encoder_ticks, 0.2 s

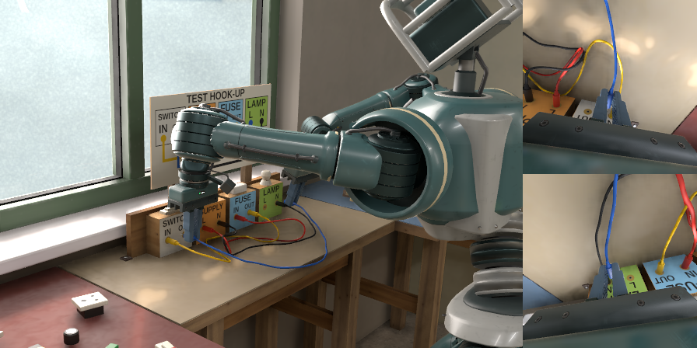R joints 101 39 -115 100 -102 62 -114, 534 -184 63, 32 -1 -95, 2 100 0, 10. L joints 98 33 -111 83 -83 72 -132, 540 181 60, 5 0 -100, 0 100 0, 10. Torso joints 301. Base. Camera -407 1124 554, 60 -76 -25, -78 -63 3
3197,2497,740,3182,887,2756,748,10,3160,2423,785,2990,1101,2869,548,10,301,0,0,2048

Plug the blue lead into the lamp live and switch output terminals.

3196,2496,740,3182,886,2756,748,0,3160,2422,783,2988,1102,2867,550,0,302,0,0,2048
